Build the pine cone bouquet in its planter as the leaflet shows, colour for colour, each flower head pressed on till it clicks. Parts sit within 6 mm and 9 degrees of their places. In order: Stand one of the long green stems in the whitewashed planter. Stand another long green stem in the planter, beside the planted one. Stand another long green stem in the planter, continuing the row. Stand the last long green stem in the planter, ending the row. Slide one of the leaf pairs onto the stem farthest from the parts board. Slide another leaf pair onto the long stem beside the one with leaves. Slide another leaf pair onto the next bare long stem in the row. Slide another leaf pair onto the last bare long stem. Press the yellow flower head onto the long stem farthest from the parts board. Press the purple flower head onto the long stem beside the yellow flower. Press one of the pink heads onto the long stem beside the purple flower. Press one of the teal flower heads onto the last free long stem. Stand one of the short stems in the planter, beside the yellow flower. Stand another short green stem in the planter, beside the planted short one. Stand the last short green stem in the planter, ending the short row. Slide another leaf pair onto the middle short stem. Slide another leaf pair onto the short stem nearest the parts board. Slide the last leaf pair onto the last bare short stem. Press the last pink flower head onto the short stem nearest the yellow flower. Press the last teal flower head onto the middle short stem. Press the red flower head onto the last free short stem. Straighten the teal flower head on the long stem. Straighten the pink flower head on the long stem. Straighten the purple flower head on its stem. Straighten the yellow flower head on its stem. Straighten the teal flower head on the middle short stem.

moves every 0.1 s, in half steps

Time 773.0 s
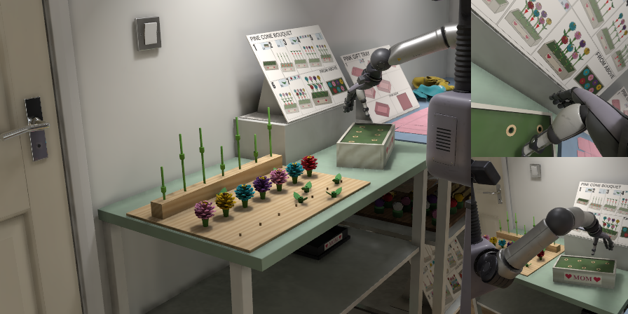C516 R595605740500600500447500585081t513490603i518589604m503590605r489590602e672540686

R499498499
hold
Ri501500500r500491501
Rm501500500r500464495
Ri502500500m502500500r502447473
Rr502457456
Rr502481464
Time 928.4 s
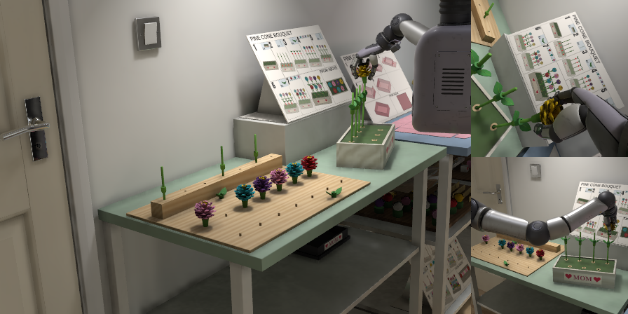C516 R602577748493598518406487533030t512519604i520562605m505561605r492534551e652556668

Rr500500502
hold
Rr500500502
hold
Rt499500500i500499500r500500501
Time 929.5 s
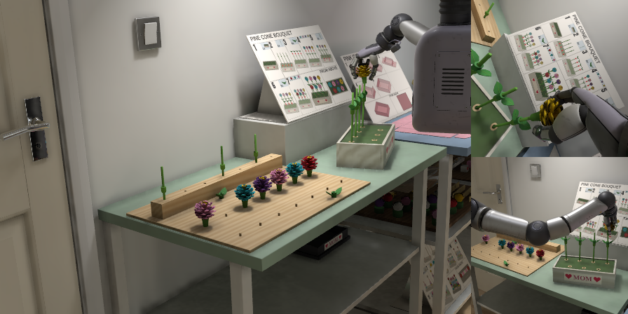C516 R602577748493598518406487533038t512515605i520566606m505565605r492534552e652556668

Rt500487500i500511500m500512500
Rr500500503
Rr500500503
Rr500500503
hold
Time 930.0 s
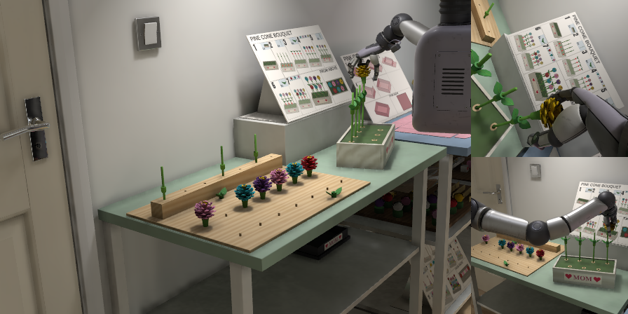C516 R602577748493598518407487533061t512502605i520576606m505576605r492534555e652556668

Rr500500502
hold
hold
hold
hold
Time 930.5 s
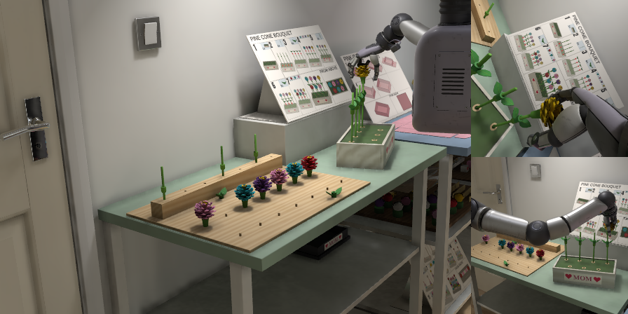C516 R602577748493598518406487533062t512502605i520577606m505576605r492534557e652556668

Rr500501500
Rr500500499
hold
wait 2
R498490496
R498478493
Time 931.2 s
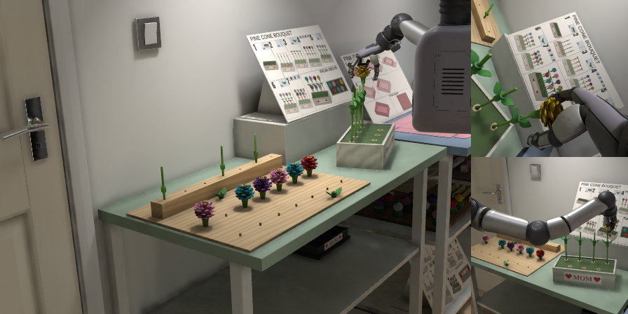C516 R602576748493598518406488533062t512502605i520577606m505576605r492534556e652556668

R497464492
R497454492
R495450493
R497454495
R498468496
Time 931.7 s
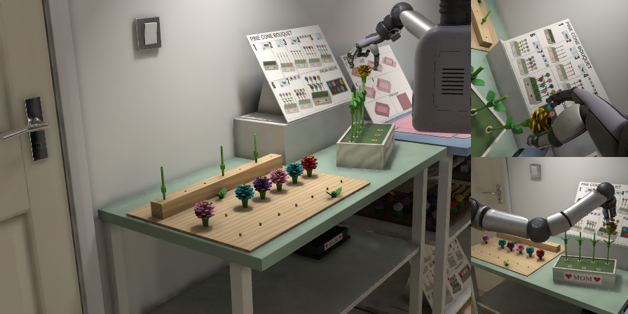C516 R602568747493598518406487533062t512502605i520577606m505576605r492534556e652554669

hold
hold
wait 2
R499492499t500508500i499492500m500491501
R499484499t500512500i499489500m500488501
R499482499t500511500i500489500m500488500
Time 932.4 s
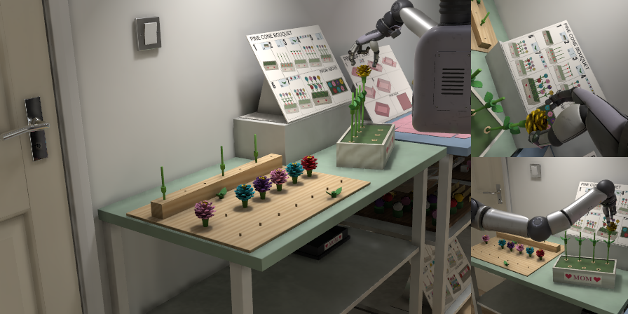C516 R602566747493598518406487533049t512508605i520570606m505569606r492534556e651552669

R499486499t500510500i500489500m500489500
Rt500509500i500495500m500494500
R499494499t500503500i500494500m500495500
Rt500503500
Rt501507499i500494499m500495499r500500499
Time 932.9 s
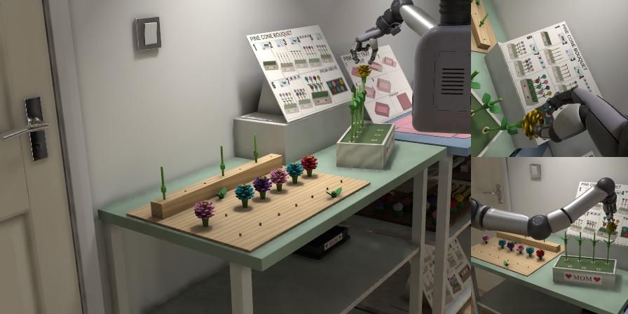C516 R602564747493598518406487533028t513518605i520560606m505559606r492534556e651551670

Rt500502500i500499500m500500499r500501500
Rm500501500r500500501
Ri500502500r500500501
hold
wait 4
R503506505
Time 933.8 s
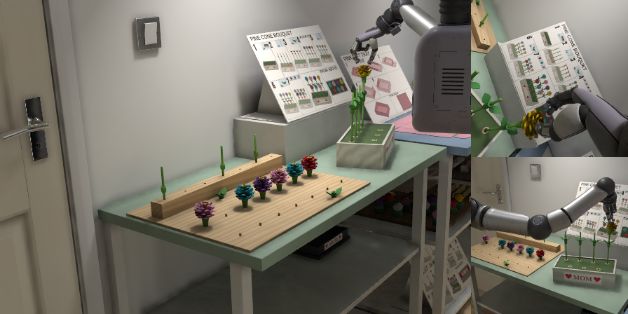C516 R602564747493598518406487533025t513521605i520558605m505558605r492534556e651551670

R508512512
R508516512
R505514507
R501510496
R498506487
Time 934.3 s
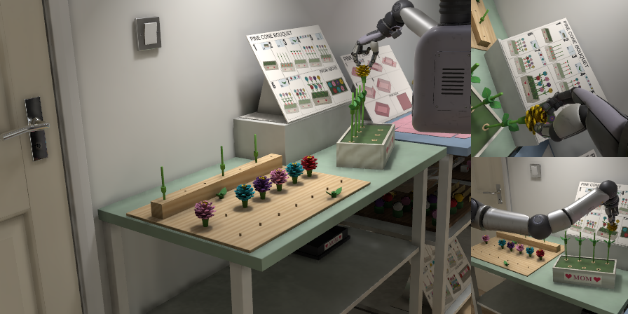C516 R603567749493598518406487533025t512520605i520559605m505558605r492534556e650551670

R495506485
R495506485
R497510489
R498516493i500499500
R500522497
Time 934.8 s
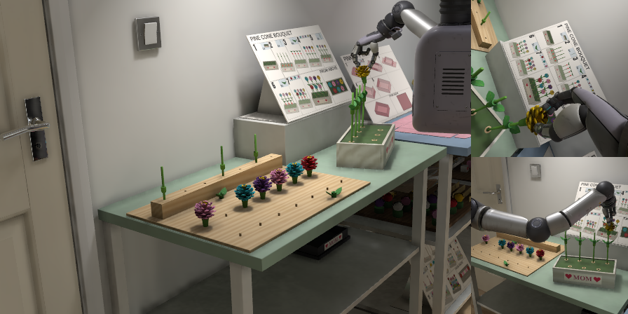C516 R602567746492598519407487533026t512520605i520559605m505559605r492534556e652554669

R500526500
R501526501
hold
Rt501501500i500498500m501498501
hold
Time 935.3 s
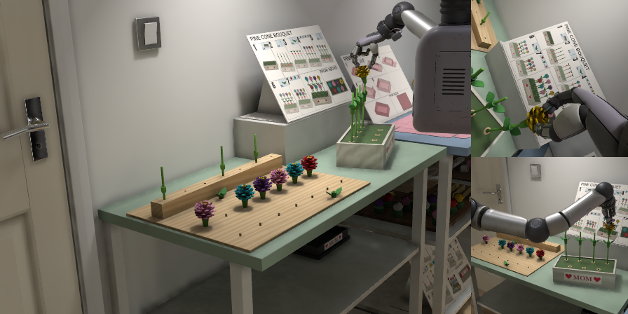C516 R602567746492598519407486533027t512520605i520559606m505560604r492534556e652554669

R503518503t502501500
R503514503i500497500m500497502
R503512503
Rm500496501
Ri499498499
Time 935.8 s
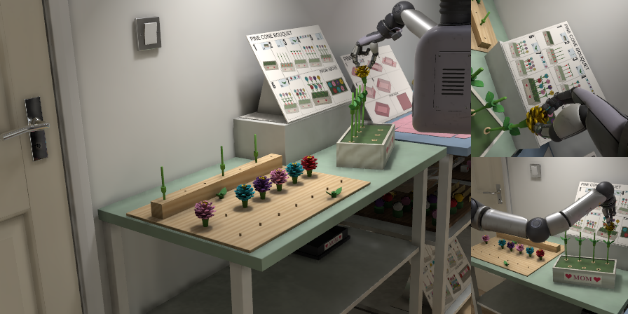C516 R602567746492598519407486533026t513520605i520558606m505559605r492534556e652554669

hold
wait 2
Rm500496501
Rt501502499m500496500
hold
Rt500502499i500501500
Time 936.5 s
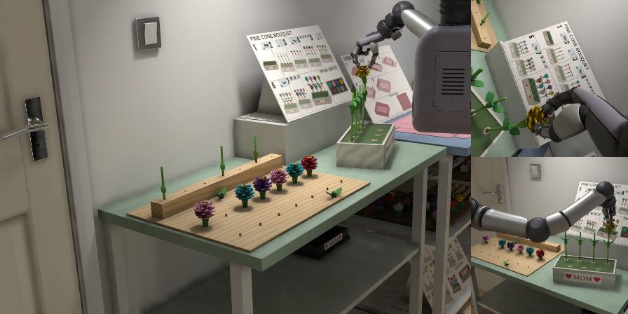C516 R602567746492598519407486533025t513520604i519557605m505559606r492534556e652554669

Rm500495500
Rt500502500i501501500
hold
R503512500
R503506500
R503504500t499502500
R505504497m501495499
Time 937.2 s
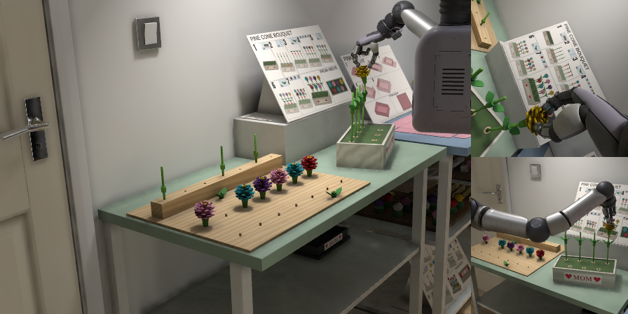C516 R602567747492598519407486533025t513521604i520558605m505559606r492534556e652554669

R507504495
R511504494
Rm500496499
hold
Rt500501500
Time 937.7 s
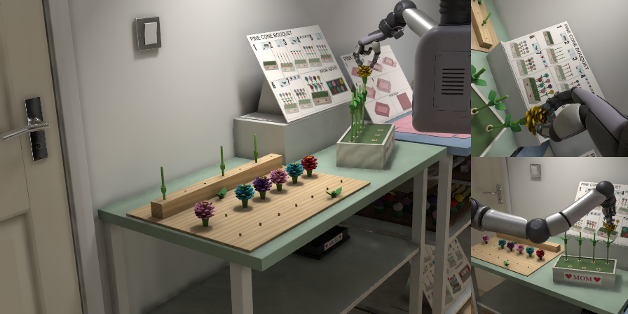C516 R604566746493598519407487533024t512521604i520558605m506556605r492534556e652554668

Rm499498500
Rm499499500
hold
hold
Rm500500501
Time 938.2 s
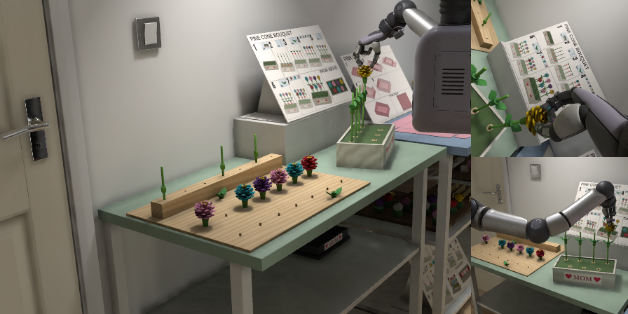C516 R604566746493598518407487533024t512521604i520558605m505556604r492534556e652554668

hold
Rm500501501
Rt501500500
Rm501501501
hold
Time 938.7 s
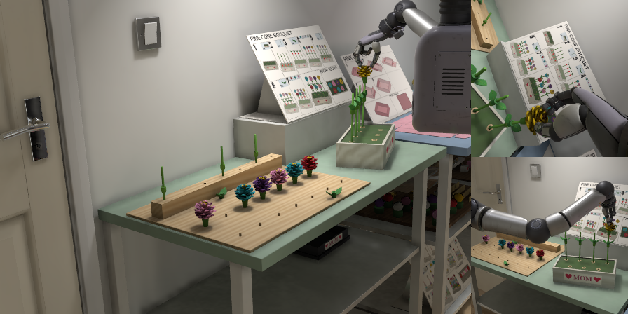C516 R604566746493598518407487533024t513521604i520558605m505557605r492534556e652554668

Rm501501501
hold
R500508497t500499500
R501508496m500501501
R501512496i499500500
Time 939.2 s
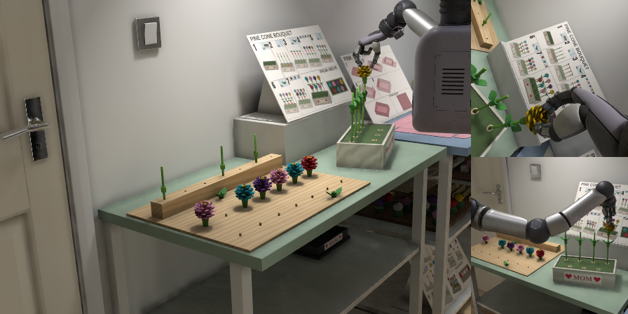C516 R604566746493598519407487533025t513521605i520558605m506558605r492534556e653554668

R501516496
R503522497
R501526499m500499501
R503528500
Ri500498500
